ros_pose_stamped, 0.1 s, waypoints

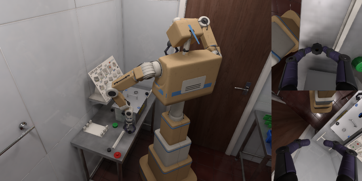R 349 -117 577, 0 0 -100, 9 100 0, 33, tips 0 -25 130, 0 24 130. L 135 372 21, 0 0 -100, 50 86 0, 28, tips 0 23 146, 0 -21 146. Base. Camera -884 747 1173, 77 -33 -55, -39 -92 0
right_pose: {position: {x: 0.3488, y: -0.1169, z: 0.5775}, orientation: {x: 0.044, y: 0.999, z: -0.001, w: 0.000}}
right_gripper: {position: 0.0326}
right_thumb: {thumb_x: 0.0000, thumb_y: -0.0247, thumb_z: 0.1304}
right_index: {index_x: 0.0000, index_y: 0.0245, index_z: 0.1305}
left_pose: {position: {x: 0.1346, y: 0.3721, z: 0.0213}, orientation: {x: -0.261, y: -0.965, z: 0.003, w: 0.000}}
left_gripper: {position: 0.0279}
left_thumb: {thumb_x: 0.0000, thumb_y: 0.0233, thumb_z: 0.1458}
left_index: {index_x: 0.0000, index_y: -0.0213, index_z: 0.1462}
base: {forward: 0.0000, left: 0.0000, turn_left: 0.000}

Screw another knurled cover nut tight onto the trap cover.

right_pose: {position: {x: 0.3487, y: -0.1168, z: 0.5776}, orientation: {x: 0.040, y: 0.999, z: -0.002, w: -0.003}}
right_gripper: {position: 0.0324}
right_thumb: {thumb_x: 0.0000, thumb_y: -0.0237, thumb_z: 0.1306}
right_index: {index_x: 0.0000, index_y: 0.0243, index_z: 0.1304}
left_pose: {position: {x: 0.1344, y: 0.3722, z: 0.0221}, orientation: {x: -0.261, y: -0.965, z: -0.002, w: -0.001}}
left_gripper: {position: 0.0129}
left_thumb: {thumb_x: 0.0000, thumb_y: 0.0094, thumb_z: 0.1408}
left_index: {index_x: 0.0000, index_y: -0.0025, index_z: 0.1392}
base: {forward: 0.0004, left: -0.0007, turn_left: 0.000}
